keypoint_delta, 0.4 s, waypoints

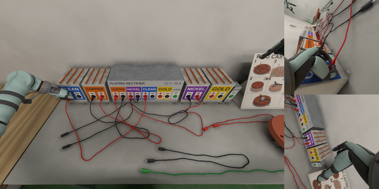R 409 165 288, 27 96 11, -36 0 93, 61, tips 13 -11 103, 13 89 104, 5 37 63. L -410 462 413, 2 94 33, -100 1 3, 1, tips 15 -29 90, 16 -48 91, 5 -38 53. Base. Head 0 34. Camera 508, 0 71 70, 100 0 0

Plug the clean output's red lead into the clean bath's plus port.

R500500501498501504502501495t500500500i500500500m500500501 L499501512505500499496500500t504472478i506524477m500500500 B500500500
